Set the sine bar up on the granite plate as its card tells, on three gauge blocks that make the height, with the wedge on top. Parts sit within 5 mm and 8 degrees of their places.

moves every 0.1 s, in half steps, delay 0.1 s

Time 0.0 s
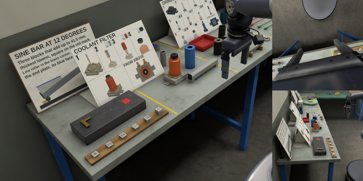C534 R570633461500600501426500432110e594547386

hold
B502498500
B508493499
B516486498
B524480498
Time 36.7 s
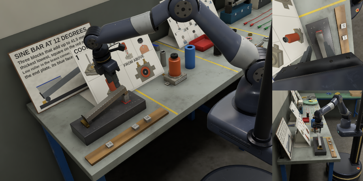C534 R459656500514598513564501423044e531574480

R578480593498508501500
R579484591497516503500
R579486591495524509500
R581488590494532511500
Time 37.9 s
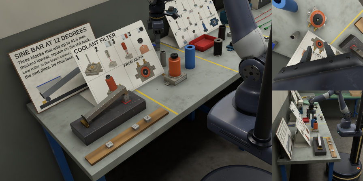C534 R510647560492600500498500400044e566558502

R531508617506552519500
R518518622507552517500
R506524623509550516500
R494530622511548515500
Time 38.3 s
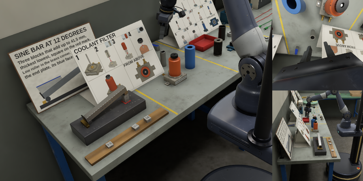C534 R517649586479597509459500409044e569562514

R487536620511548515500
R482542618512546514500
R480548614514542512500
R480556608513536510500
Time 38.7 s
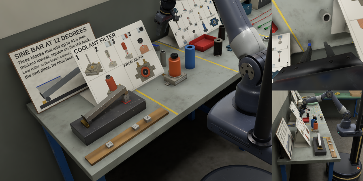C534 R515656612475594524429499429044e565574528

R477564601512532508500
R479566580510526504500
R482566562508518503500
R486560538505508502500
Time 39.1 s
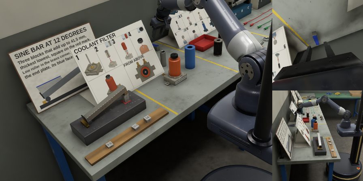C534 R511670634477590537414499449044e560592541

R491554521
R494538507503500501500
R496522502
R497508499
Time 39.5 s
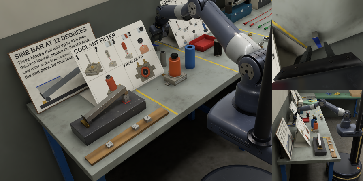C534 R509681641478589540412499452044e557603546

hold
hold
R501498497
hold
R501506502
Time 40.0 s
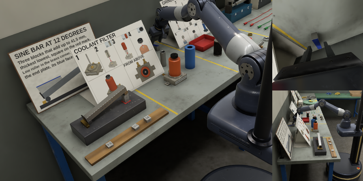C534 R508683641478589540412499452044e557603546

R499518509
R495530515
R494536516
R493534514
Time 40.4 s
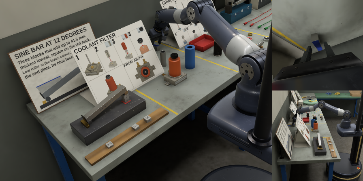C534 R507688643478589540412499452044e556608548

R496524510
R498514505500500500466
R499506503
hold
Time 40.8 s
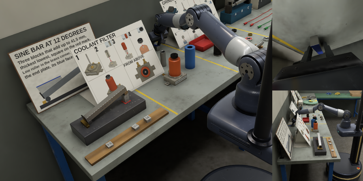C534 R506693646478589540412499452036e555616550

hold
hold
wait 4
R501496497
hold
